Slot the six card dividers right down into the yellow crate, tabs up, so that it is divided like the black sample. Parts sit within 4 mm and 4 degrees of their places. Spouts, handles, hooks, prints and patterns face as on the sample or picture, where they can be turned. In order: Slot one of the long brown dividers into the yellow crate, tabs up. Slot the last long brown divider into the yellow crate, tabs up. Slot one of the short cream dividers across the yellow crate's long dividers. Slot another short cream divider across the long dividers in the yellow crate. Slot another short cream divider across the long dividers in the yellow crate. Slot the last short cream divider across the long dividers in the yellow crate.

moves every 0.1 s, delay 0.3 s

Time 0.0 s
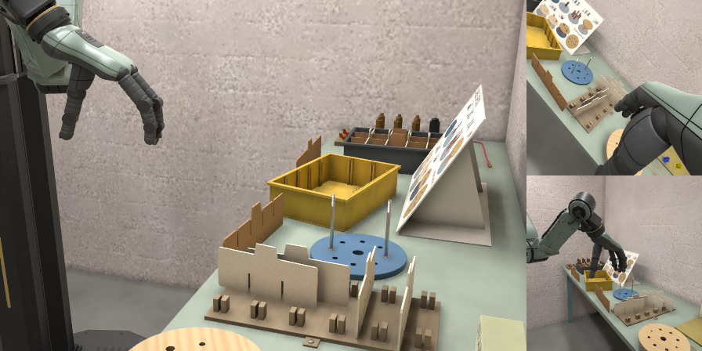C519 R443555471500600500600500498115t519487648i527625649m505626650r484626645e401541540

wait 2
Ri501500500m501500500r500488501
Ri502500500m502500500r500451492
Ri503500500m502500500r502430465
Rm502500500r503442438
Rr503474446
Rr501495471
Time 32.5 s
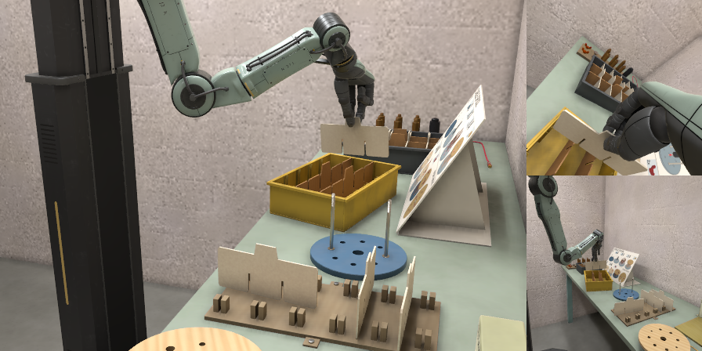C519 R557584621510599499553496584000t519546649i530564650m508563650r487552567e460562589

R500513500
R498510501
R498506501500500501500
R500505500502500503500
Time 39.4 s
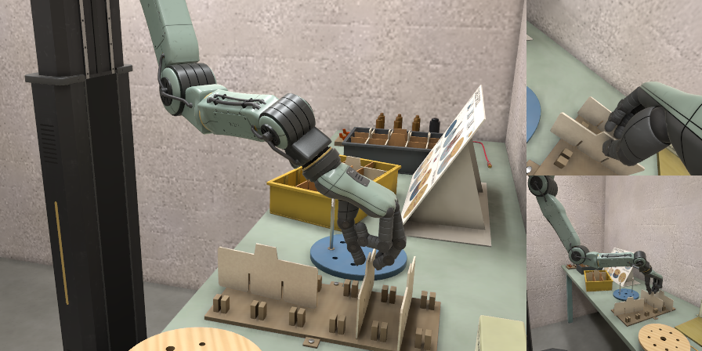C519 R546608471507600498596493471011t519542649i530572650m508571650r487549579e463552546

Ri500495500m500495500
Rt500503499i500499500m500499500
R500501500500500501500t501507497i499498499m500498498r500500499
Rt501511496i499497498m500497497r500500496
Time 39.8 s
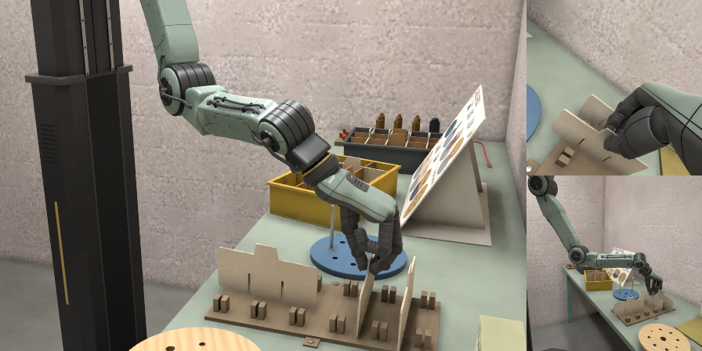C519 R546610471507600498596493471000t519547650i531566650m508566650r487549579e463552546

R500500500t501510497
R500498500i499495498m500495498r500500496
R500490500r500500497
R500480501r500500497
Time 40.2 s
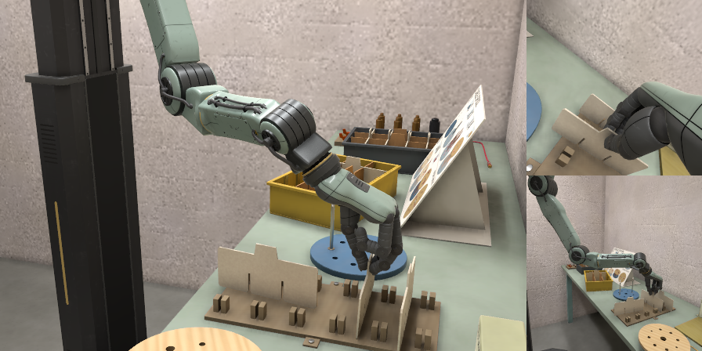C519 R546610471506600498596494471000t519548649i530566650m508566650r487549577e463552546

R500466503r500501497
R500457508
R501457519r500501497
R501462531
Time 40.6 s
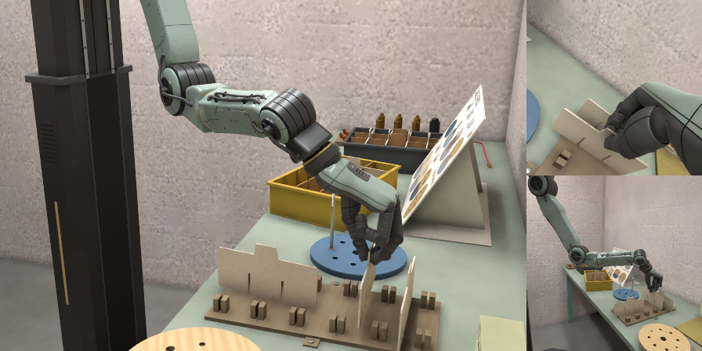C519 R546604471506600498596493471000t519548649i530566650m509566650r487549573e463552547

R502471541500499500500r500501497
R502479548500497500500
R502487552500493500500
R503493553500489500500r500501499
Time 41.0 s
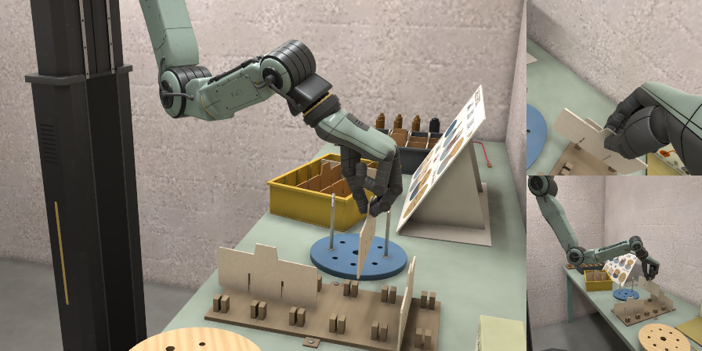C519 R546586481507600497596493471000t519548649i530566650m509566650r487550570e462554551

R503497554500485501500
R502499553500482501500
R502500552500481500500
R502501552500481499500
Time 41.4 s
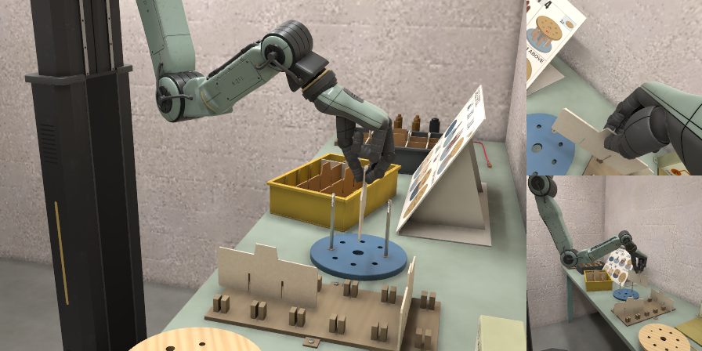C519 R547581503507600496598492483000t519548649i530566650m509566650r486551568e458559562

R502501552500481499500
R502500551500481500500
R502501552500481500500
R503500552500481499500
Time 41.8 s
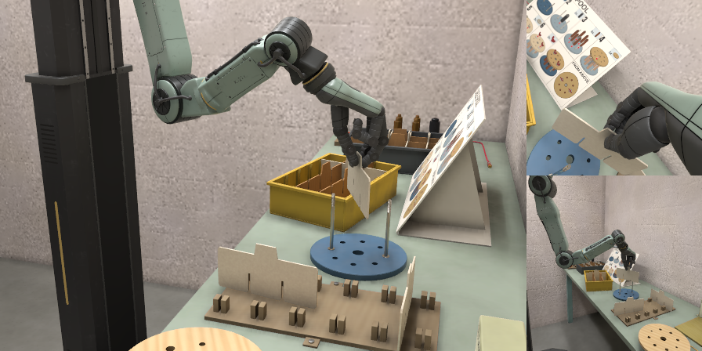C519 R547581526508600497599492511000t519548649i530566650m509566650r486552567e454562570

R502501552500481499500
R502500551500481499500
R502500551500481499500
R502500551500481499500
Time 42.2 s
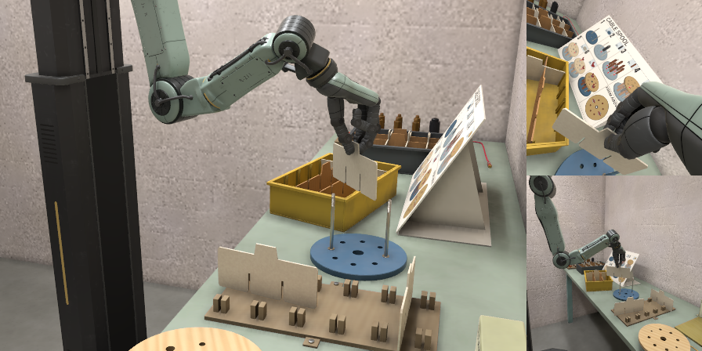C519 R548581548510600498592492538000t519548649i530566650m509566650r486552567e452563575

R502500552500481499500
R502500552500481499500
R502501552501482499500
R502501553501484499500
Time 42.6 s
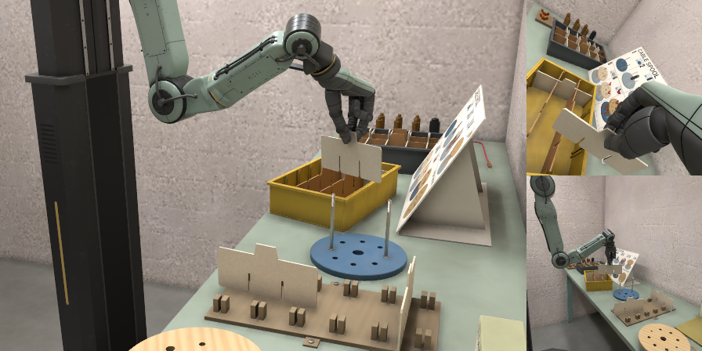C519 R548581571511599499578492562000t519548649i530566650m509566650r486552567e451563579

R502502552501488499500
R502503549501491499500
R502505538501495499500
R502506525501498499500
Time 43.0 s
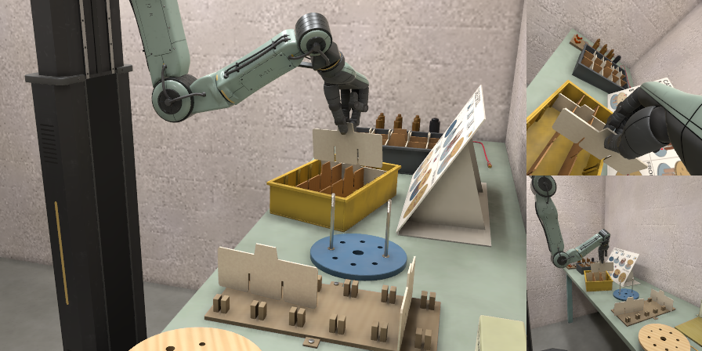C519 R549581593512599501560491580000t519548649i530566650m509566650r486552567e452563583

R501504513
hold
Ri500496499m499495498
hold
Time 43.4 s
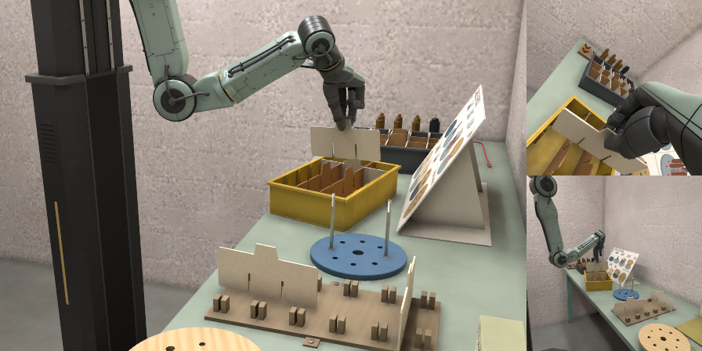C519 R550583607513599502555491583000t519548649i530566650m509566650r486552567e452564585

R500501500
R499504500
R499507500499500500500
R499511500
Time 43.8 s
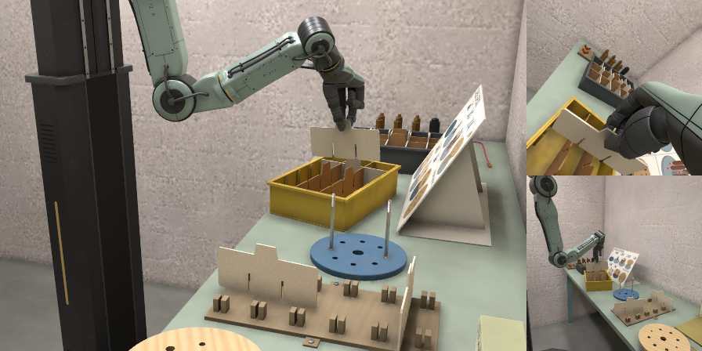C519 R550583608513599503555490583000t519548649i531566650m508566650r486552567e451564586

R500513501
R500513500
R500513500
R498510501
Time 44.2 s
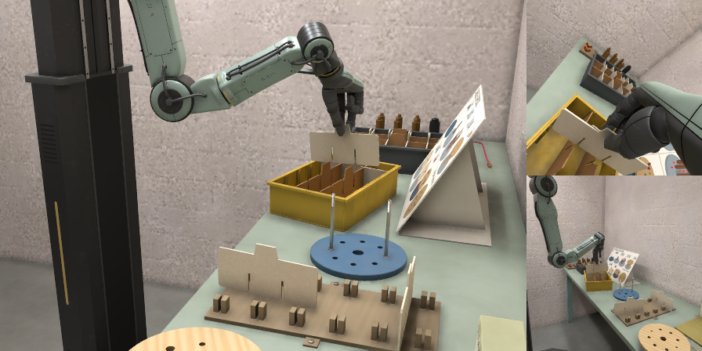C519 R549587608513599502554491583000t519548649i531566650m508566650r486552567e450564586

R498506502500500501500
R500505500502500503500
R503506497503500505500
R505508496503500505500
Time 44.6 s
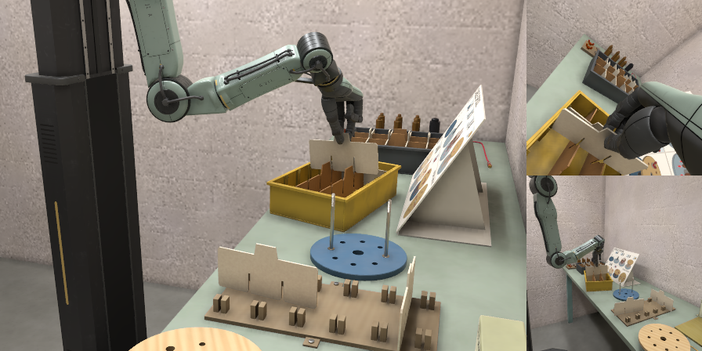C519 R549592609513599502554491583000t519548649i531566650m508566650r486552567e448564586

R505509496502500503500
R503507498501500502500
hold
hold
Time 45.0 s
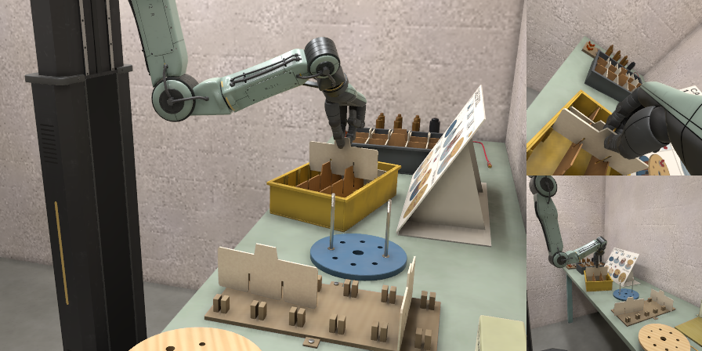C519 R550595608507600506555491583000t519548649i531566650m508566650r486552567e451564585

hold
R500510500
R500520500500500499500
R500528500
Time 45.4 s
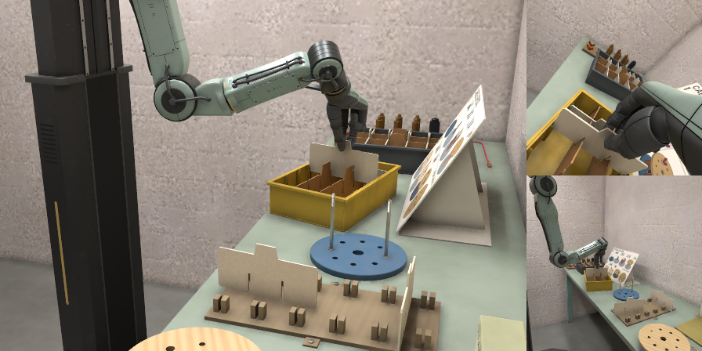C519 R550596608505600506555492583000t519548649i531566650m508566650r486552567e452563585

R500531499
R500528499
R500520500
R500511500
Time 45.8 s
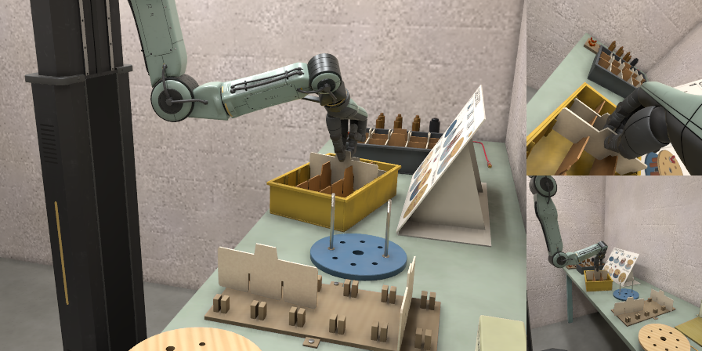C519 R551605608506600507555491583000t519548649i531566650m508566650r486552567e451564585

hold
hold
R500502500t501504499i499498499m500498499
R500501500t501500500i500499500m500499500
